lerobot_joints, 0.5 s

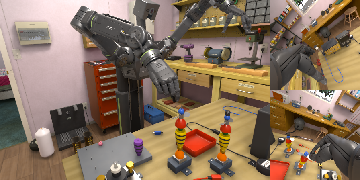R joints -27 131 13 93 108 -33 58, 589 -389 250, 15 29 -94, 89 -46 0, 4, tips 13 27 104, 13 49 106, 6 38 53, -8 35 47, -18 35 43. L joints 149 27 -125 85 113 -69 47, 553 133 425, 0 0 -100, -100 0 0, 81, tips 13 10 103, 18 -89 104, 3 -90 105, -11 -90 102, -24 -88 86. Torso joints 699. Base. Camera 852 -763 419, -72 62 -31, 66 75 -5
{"right_j1.pos": -26.6, "right_j2.pos": 130.8, "right_j3.pos": 12.9, "right_j4.pos": 93.2, "right_j5.pos": 108.0, "right_j6.pos": -32.8, "right_j7.pos": 57.6, "right_grip.pos": 5, "right_thumb_x.pos": 12.5, "right_thumb_y.pos": 26.9, "right_thumb_z.pos": 104.5, "right_index_x.pos": 13.2, "right_index_y.pos": 48.8, "right_index_z.pos": 105.6, "right_middle_x.pos": 5.6, "right_middle_y.pos": 38.1, "right_middle_z.pos": 53.1, "right_ring_x.pos": -8.5, "right_ring_y.pos": 34.7, "right_ring_z.pos": 47.2, "right_little_x.pos": -18.1, "right_little_y.pos": 34.8, "right_little_z.pos": 43.0, "left_j1.pos": 149.0, "left_j2.pos": 27.2, "left_j3.pos": -125.1, "left_j4.pos": 84.7, "left_j5.pos": 113.2, "left_j6.pos": -68.9, "left_j7.pos": 47.0, "left_grip.pos": 100, "left_thumb_x.pos": 12.7, "left_thumb_y.pos": 10.4, "left_thumb_z.pos": 103.3, "left_index_x.pos": 17.7, "left_index_y.pos": -89.0, "left_index_z.pos": 104.3, "left_middle_x.pos": 3.3, "left_middle_y.pos": -89.5, "left_middle_z.pos": 105.2, "left_ring_x.pos": -10.5, "left_ring_y.pos": -90.1, "left_ring_z.pos": 102.1, "left_little_x.pos": -23.6, "left_little_y.pos": -87.9, "left_little_z.pos": 85.7, "t1.pos": 698.8, "forward.pos": 0.0, "left.pos": 0.0, "turn_left.pos": 0.0}

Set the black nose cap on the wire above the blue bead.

{"right_j1.pos": -30.5, "right_j2.pos": 133.3, "right_j3.pos": 14.5, "right_j4.pos": 91.8, "right_j5.pos": 107.8, "right_j6.pos": -30.6, "right_j7.pos": 60.0, "right_grip.pos": 0, "right_thumb_x.pos": 14.5, "right_thumb_y.pos": 38.9, "right_thumb_z.pos": 100.5, "right_index_x.pos": 15.0, "right_index_y.pos": 37.7, "right_index_z.pos": 101.2, "right_middle_x.pos": 5.6, "right_middle_y.pos": 38.1, "right_middle_z.pos": 52.9, "right_ring_x.pos": -8.6, "right_ring_y.pos": 34.9, "right_ring_z.pos": 46.8, "right_little_x.pos": -17.6, "right_little_y.pos": 34.5, "right_little_z.pos": 43.0, "left_j1.pos": 149.1, "left_j2.pos": 27.3, "left_j3.pos": -125.1, "left_j4.pos": 84.8, "left_j5.pos": 113.2, "left_j6.pos": -68.9, "left_j7.pos": 47.0, "left_grip.pos": 100, "left_thumb_x.pos": 12.7, "left_thumb_y.pos": 10.4, "left_thumb_z.pos": 103.3, "left_index_x.pos": 17.7, "left_index_y.pos": -89.0, "left_index_z.pos": 104.3, "left_middle_x.pos": 3.3, "left_middle_y.pos": -89.5, "left_middle_z.pos": 105.2, "left_ring_x.pos": -10.5, "left_ring_y.pos": -90.1, "left_ring_z.pos": 102.1, "left_little_x.pos": -23.6, "left_little_y.pos": -87.9, "left_little_z.pos": 85.7, "t1.pos": 698.8, "forward.pos": -0.1, "left.pos": -0.1, "turn_left.pos": 0.0}
